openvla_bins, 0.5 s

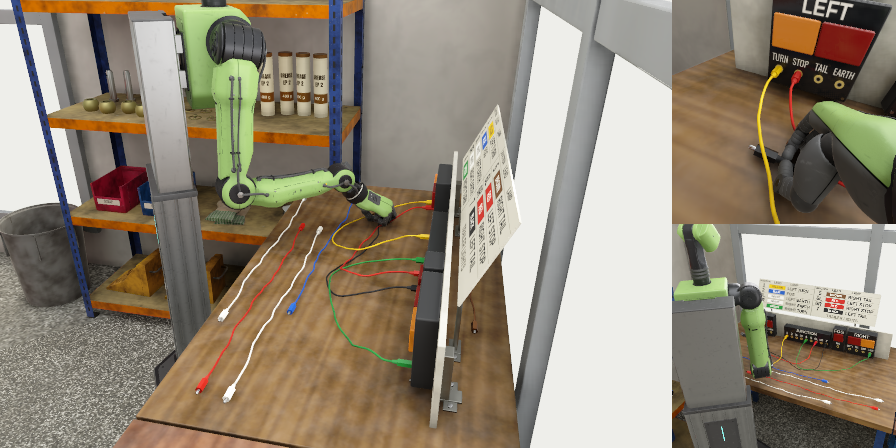R 131 -4 1617, 7 64 77, 98 8 -16, 0, tips 18 40 105, 19 54 106, 6 45 63, -11 43 56. Base. Camera 697, 0 -90 -44

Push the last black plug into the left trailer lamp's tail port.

127 131 119 126 130 127 0 128 128 128 128 128 129 128 128 128 128 128 128 128 128 128
